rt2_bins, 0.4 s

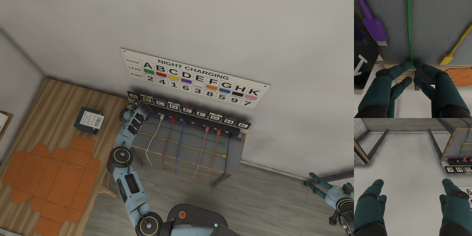R 391 -349 1230, 57 0 -82, 0 100 0, 112, tips 19 -66 131, 19 66 131, -19 66 131, -19 -66 131. L 542 569 877, 0 57 -82, -100 0 0, 3, tips 19 10 131, 19 -9 131, -19 -9 131, -19 9 131. Base. Camera 150 156 2227, 32 9 -94, 27 -96 0

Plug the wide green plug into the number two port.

0 128 128 128 128 128 128 0 128 128 128 128 128 128 128 128 128 128 128 128 129 137 127 128 128 128 245 128 130 128 128 126 128 128 126 128 128 130 128 128 128 128
